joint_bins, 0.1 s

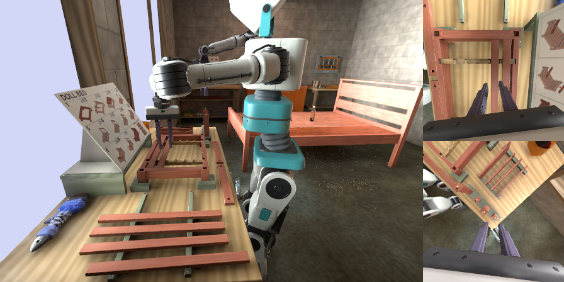R joints -26 125 22 105 -61 75 -28, 419 -380 253, 0 0 -100, 80 -60 0, 30. L joints 83 40 -92 102 -97 86 -3, 455 174 105, 0 1 -100, 91 42 0, 31. Torso joints 400. Base. Camera 99 896 425, 19 -91 -36, -98 -21 1

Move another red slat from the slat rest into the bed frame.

128 128 128 128 128 128 128 60 126 145 129 138 128 127 144 62 128 128 128 128
